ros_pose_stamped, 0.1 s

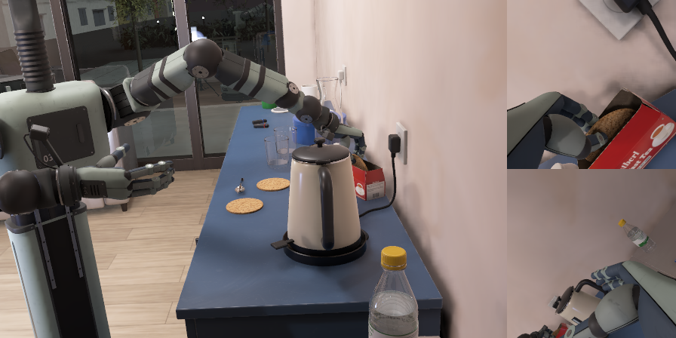R 582 -37 1149, -20 97 15, 94 23 -24, 81, tips 13 -10 103, 18 89 104, 3 90 105, -11 90 102. L 514 625 955, 6 19 -98, -39 -90 -20, 2, tips 13 -32 104, 18 -46 105, 4 -46 104, -11 -46 102. Camera 1321 -443 1390, -72 62 -32, 67 74 -8
right_pose: {position: {x: 0.5823, y: -0.0368, z: 1.1491}, orientation: {x: -0.471, y: -0.450, z: -0.404, w: 0.642}}
right_gripper: {position: 0.0806}
right_thumb: {thumb_x: 0.0125, thumb_y: -0.0103, thumb_z: 0.1033}
right_index: {index_x: 0.0178, index_y: 0.0890, index_z: 0.1043}
right_middle: {middle_x: 0.0033, middle_y: 0.0896, middle_z: 0.1053}
right_ring: {ring_x: -0.0106, ring_y: 0.0899, ring_z: 0.1022}
left_pose: {position: {x: 0.5138, y: 0.6251, z: 0.9550}, orientation: {x: -0.975, y: 0.199, z: -0.010, w: 0.101}}
left_gripper: {position: 0.0017}
left_thumb: {thumb_x: 0.0131, thumb_y: -0.0316, thumb_z: 0.1035}
left_index: {index_x: 0.0179, index_y: -0.0459, index_z: 0.1050}
left_middle: {middle_x: 0.0040, middle_y: -0.0460, middle_z: 0.1036}
left_ring: {ring_x: -0.0110, ring_y: -0.0460, ring_z: 0.1022}

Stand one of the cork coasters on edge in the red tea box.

right_pose: {position: {x: 0.5822, y: -0.0367, z: 1.1490}, orientation: {x: -0.471, y: -0.450, z: -0.404, w: 0.642}}
left_pose: {position: {x: 0.5136, y: 0.6253, z: 0.9510}, orientation: {x: -0.975, y: 0.199, z: -0.010, w: 0.101}}
left_gripper: {position: 0.0000}
left_thumb: {thumb_x: 0.0129, thumb_y: -0.0412, thumb_z: 0.1000}
left_index: {index_x: 0.0171, index_y: -0.0388, index_z: 0.1020}
left_middle: {middle_x: 0.0040, middle_y: -0.0431, middle_z: 0.1020}
left_ring: {ring_x: -0.0110, ring_y: -0.0457, ring_z: 0.1020}
